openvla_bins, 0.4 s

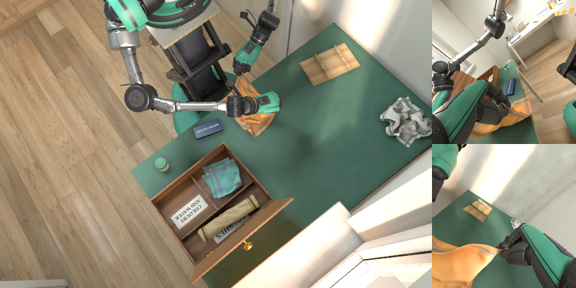R 215 -140 1354, 36 24 90, 86 -46 -22, 0, tips 14 47 123, 25 50 126, 3 44 124, -10 43 56, -22 42 51. L 96 -292 1425, -6 51 86, 69 -60 40, 0, tips 13 -44 123, 24 -51 124, 6 -54 125, -10 -43 56, -22 -42 51. Base. Camera 2203, -12 -33 -93

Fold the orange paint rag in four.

149 123 153 128 128 128 0 128 128 128 128 128 128 128 128 128 128 128 128 128 128 128 148 123 153 128 129 128 0 128 128 128 128 128 128 128 128 128 128 128 128 128 128 128 128 128 128
